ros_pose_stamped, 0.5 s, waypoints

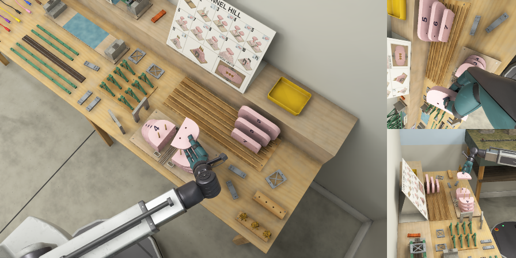R 683 -30 228, 34 94 -8, 24 -17 -96, 9, tips 15 34 122, 20 59 122, 4 58 123, -12 58 119, -28 57 107. Base. Camera 381 -296 1386, 27 23 -93, 66 -76 0
pose: {position: {x: 0.6827, y: -0.0300, z: 0.2275}, orientation: {x: -0.735, y: 0.023, z: -0.213, w: 0.643}}
gripper: {position: 0.0092}
thumb: {thumb_x: 0.0155, thumb_y: 0.0342, thumb_z: 0.1218}
index: {index_x: 0.0203, index_y: 0.0586, index_z: 0.1220}
middle: {middle_x: 0.0041, middle_y: 0.0581, middle_z: 0.1226}
ring: {ring_x: -0.0123, ring_y: 0.0576, ring_z: 0.1187}
little: {little_x: -0.0278, little_y: 0.0567, little_z: 0.1075}
base: {forward: 0.0000, left: 0.0000, turn_left: 0.000}

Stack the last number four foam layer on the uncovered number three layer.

pose: {position: {x: 0.6638, y: -0.0377, z: 0.1711}, orientation: {x: -0.708, y: 0.131, z: -0.185, w: 0.669}}
gripper: {position: 0.0006}
thumb: {thumb_x: 0.0144, thumb_y: 0.0492, thumb_z: 0.1158}
index: {index_x: 0.0203, index_y: 0.0516, index_z: 0.1199}
middle: {middle_x: 0.0044, middle_y: 0.0542, middle_z: 0.1212}
ring: {ring_x: -0.0123, ring_y: 0.0550, ring_z: 0.1186}
little: {little_x: -0.0277, little_y: 0.0564, little_z: 0.1076}
base: {forward: 0.0000, left: -0.0001, turn_left: 0.000}
